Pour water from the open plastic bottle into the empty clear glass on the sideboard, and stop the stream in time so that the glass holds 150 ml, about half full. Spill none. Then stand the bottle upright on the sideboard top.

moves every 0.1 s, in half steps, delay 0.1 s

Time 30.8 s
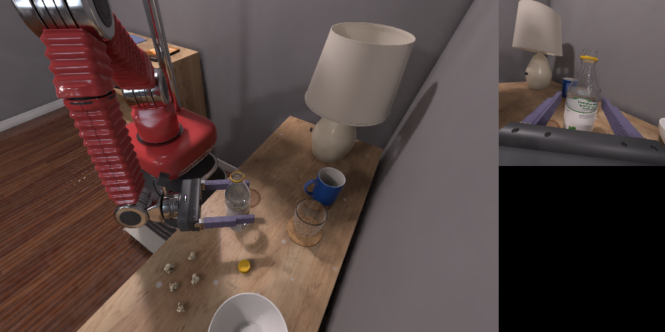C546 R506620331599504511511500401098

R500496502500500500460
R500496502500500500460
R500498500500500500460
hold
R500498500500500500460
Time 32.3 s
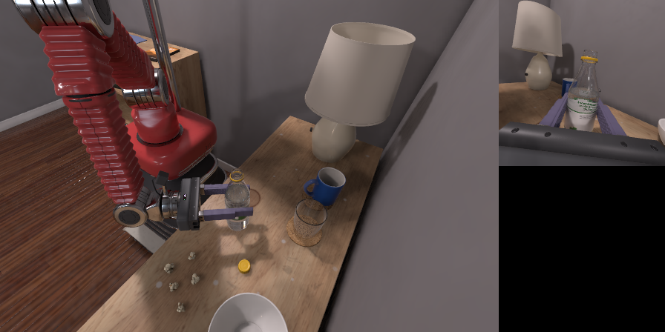C546 R505619331599504511511500401061

R511468508508498501500
R516464512514496502500
R528468518522494503500
R535474523528492504500
R541482526532492505500
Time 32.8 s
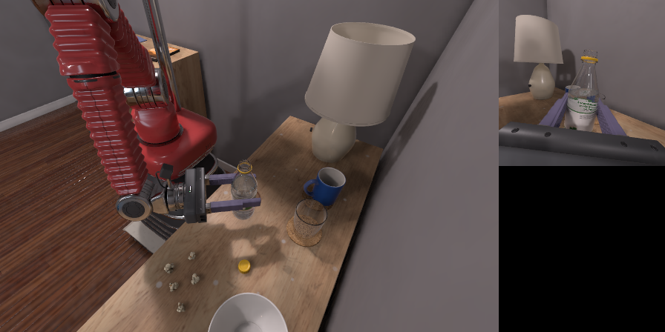C546 R510612334599504515514511402061

R544488529533492507500
R546492531535490507500
R544494531535490507500
R544494531535492509500
R544496531535492509500
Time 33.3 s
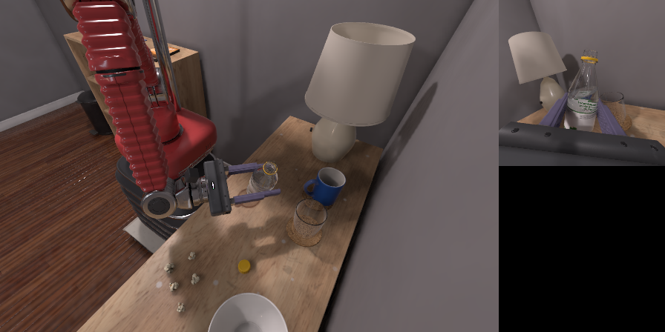C546 R521610341597503525521542412061

R546498531535490509500
R546498529535490509500
R544498529535490511500
R540498528533492513500
R537498526529492510500
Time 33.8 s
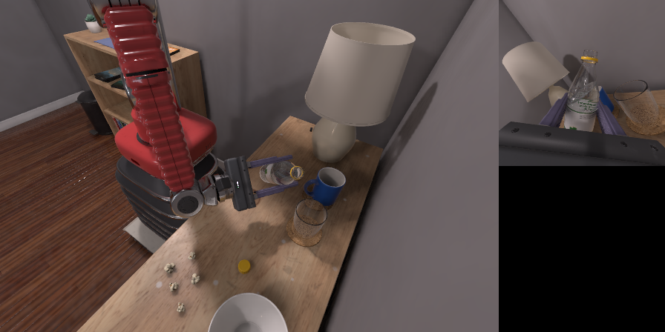C546 R534610349594502534523570432061

R531496521525494508500
R522496515517496507500
R513496510511498506500
R507496505506498503500
hold
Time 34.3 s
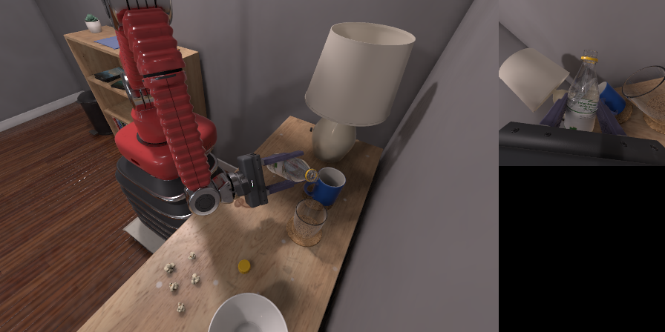C546 R541610354592502539520583448061

R500496500502500500500
hold
hold
R498496502502500500500
R498496502506500503500
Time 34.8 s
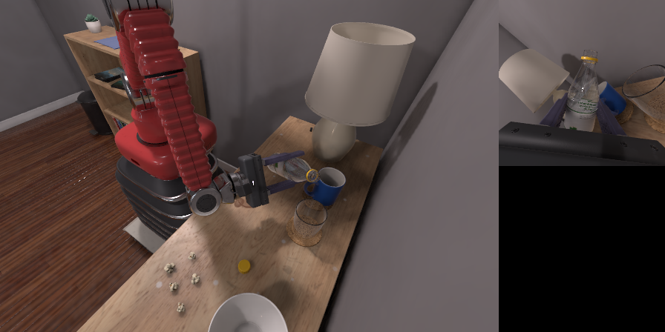C546 R542610354592502539520584449061

R500494502511500506500
R499494504517500507500
R497494504521500507500
R497494504523500509500
R497494504525500510500
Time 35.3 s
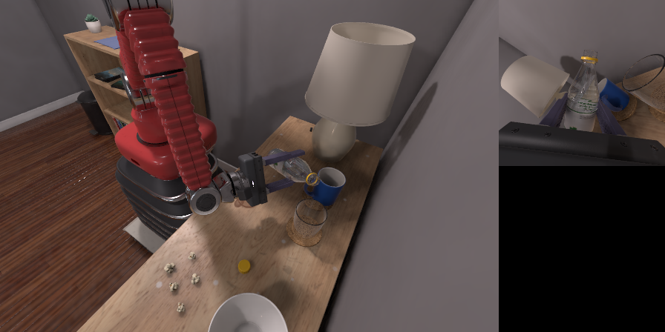C546 R541610355592501540515591462061

R497496504525500510500
R497498504523500509500
R499498504519500509500
R500496502517500507500
R500496502513500506500
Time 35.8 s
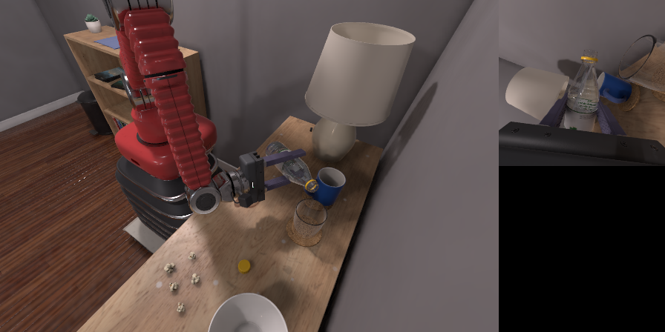C546 R541610356592501540508598481061

R498496500511500506500
R498496500510500503500
R500496500508500503500
R500496502506500503500
R500496502
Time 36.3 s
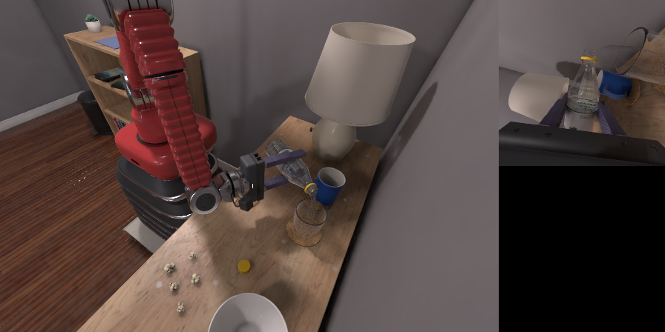C546 R541610356592501540504599489061

R500498500502500500500
R500498500504500501500
R498496500
hold
hold
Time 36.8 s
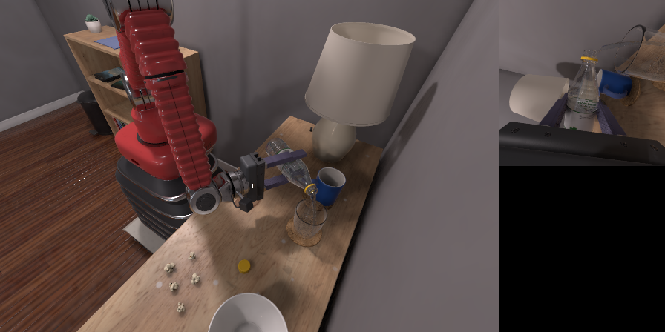C546 R541610356592500540504600492061

R500496500502500500500
hold
R500496502502500502500
R500496502502500502500
hold
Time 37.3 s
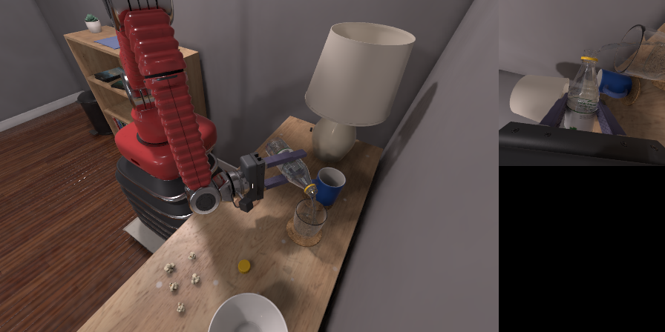C546 R541610356592500540503600492061

R500498500504500501500
hold
hold
hold
R498496500502500500500
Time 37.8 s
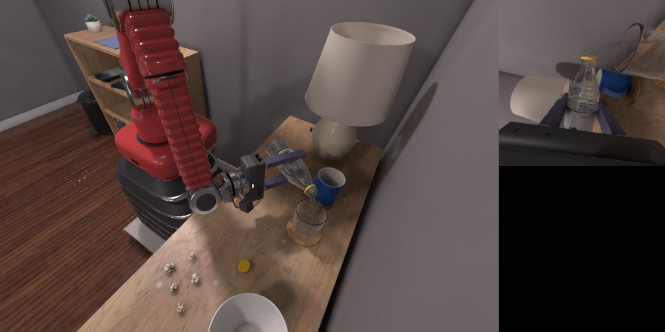C546 R541610356592500540502600494061

hold
hold
R500496500
hold
hold
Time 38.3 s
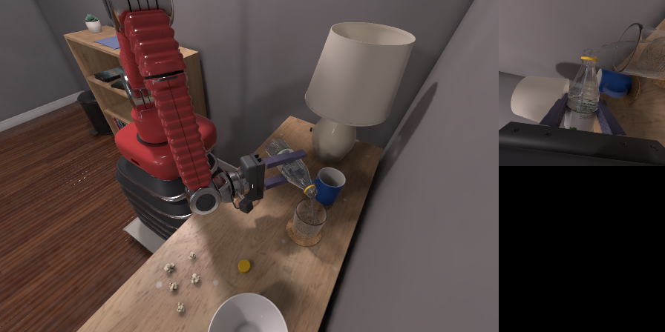C546 R541610356592500540502600495061

hold
hold
hold
hold
hold
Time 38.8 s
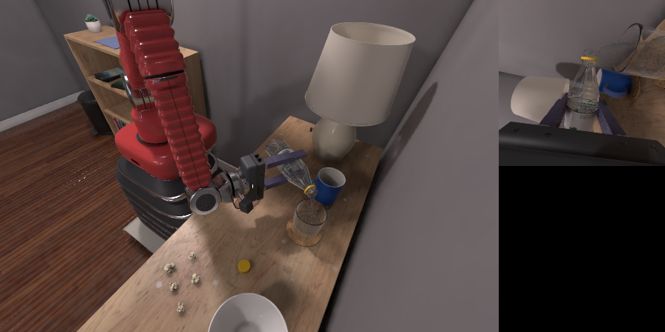C546 R541610356592500540502600495061

hold
R500496500502500502500
hold
R500498502502500500500
R500498502502500500500
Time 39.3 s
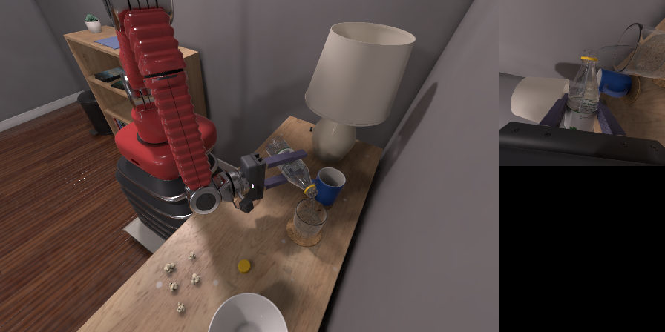C546 R541609356592500540502600495061

hold
R498496500502500500500
hold
hold
R500496500
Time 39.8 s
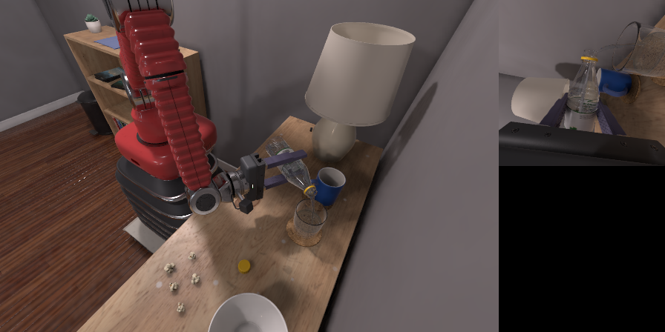C546 R541610356592500540502600497061

hold
hold
hold
hold
hold
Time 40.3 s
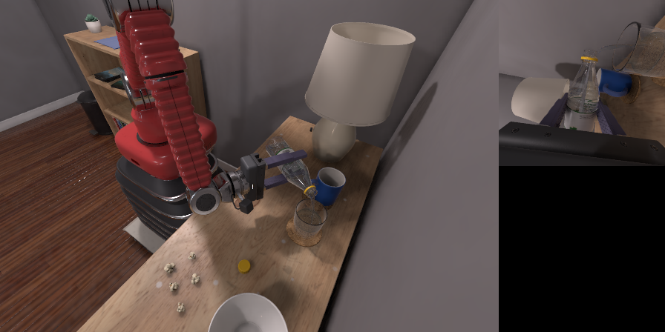C546 R541610356592500540502600497061

hold
R500496500496500499500
R500496500492500497500
R500498500485500494500
R498498500479500491500
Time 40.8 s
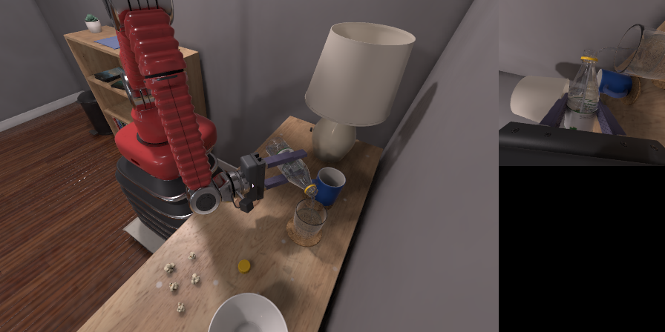C546 R541610356592500540503600493061

R498496500473500490500
R500496498471500490500
R503498496469500488500
R501498496469500488500
R499498494467500487500
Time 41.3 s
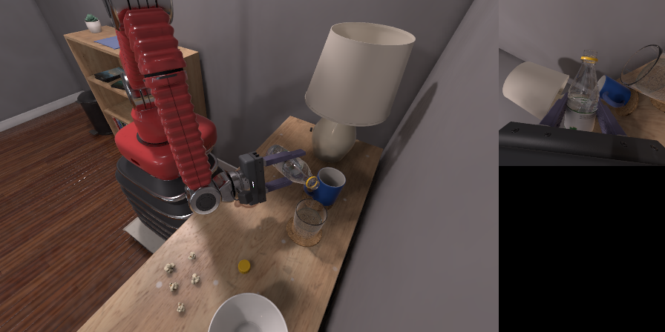C546 R541610355592501540513593467061

R493498491467500487500
R484498486467504487500
R470498482467506487500
R459496476467508487500
R454496471466508487500
